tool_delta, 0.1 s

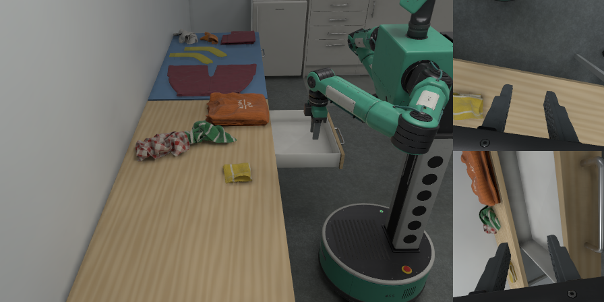R 631 1040 1858, -91 42 4, 42 91 -1, 45. L 298 772 1232, -1 100 1, -1 1 -100, 38. Base. Camera 1896, -2 57 82, 100 3 0

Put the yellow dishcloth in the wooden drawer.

R501500499 L502499499 B510503500
